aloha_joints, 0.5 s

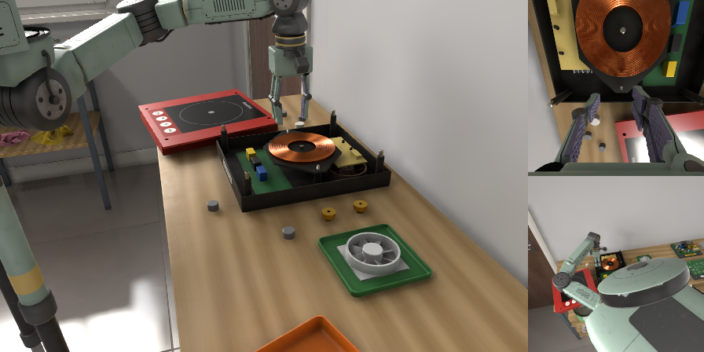R joints -27 101 81 98 79 97 49, 699 -197 88, 1 0 -100, -86 51 -1, 52. Torso joints 610. Base. Camera 15 -794 441, 61 62 -50, 70 -72 -3
[-0.480, 1.757, 1.411, 1.712, 1.371, 1.694, 0.847, 0.43, 0.610, 0.000, 0.000, 0.000]

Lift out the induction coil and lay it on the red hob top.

[-0.411, 1.777, 1.395, 1.924, 1.313, 1.658, 0.555, 0.43, 0.610, 0.000, 0.000, 0.000]
